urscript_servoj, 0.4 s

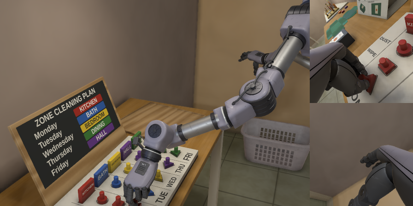R joints -13 18 128 155 49 -160, 482 -303 211, 52 -44 -73, 82 1 57, 96, tips 15 -12 123, 26 105 124, 5 106 125, -16 106 122, -40 102 103. L joints -8 55 54 21 -54 90, 248 832 67, 1 3 -100, 15 -99 -2, 7, tips 16 -33 124, 21 -56 126, 5 -56 125, -12 -43 56, -28 -40 51. Torso joints 569. Base. Camera -368 1421 745, 62 -69 -38, -74 -67 0
servoj([-0.2335, 0.3221, 2.2388, 2.7052, 0.8597, -2.7981]) # right
rq_move(0) # right
set_thumb([0.015, -0.012, 0.123]) # right
set_index([0.026, 0.105, 0.124]) # right
set_middle([0.005, 0.106, 0.125]) # right
set_ring([-0.016, 0.106, 0.122]) # right
set_little([-0.040, 0.102, 0.103]) # right
servoj([-0.1444, 0.9584, 0.9447, 0.3676, -0.9433, 1.5736]) # left
rq_move(235) # left
set_thumb([0.016, -0.033, 0.124]) # left
set_index([0.021, -0.056, 0.126]) # left
set_middle([0.005, -0.056, 0.125]) # left
set_ring([-0.012, -0.043, 0.056]) # left
set_little([-0.028, -0.040, 0.051]) # left
set_torso([0.569])
set_base([0.000, 0.000, 0.0000])

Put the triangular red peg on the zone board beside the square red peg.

servoj([-0.2334, 0.3231, 2.2389, 2.7058, 0.8599, -2.7975]) # right
servoj([-0.1086, 0.9324, 0.9017, 0.3386, -0.9246, 1.5565]) # left
rq_move(233) # left
set_thumb([0.016, -0.032, 0.124]) # left
set_index([0.021, -0.057, 0.126]) # left
set_middle([0.005, -0.057, 0.125]) # left
set_little([-0.027, -0.040, 0.051]) # left
set_base([0.000, 0.000, 0.0002])
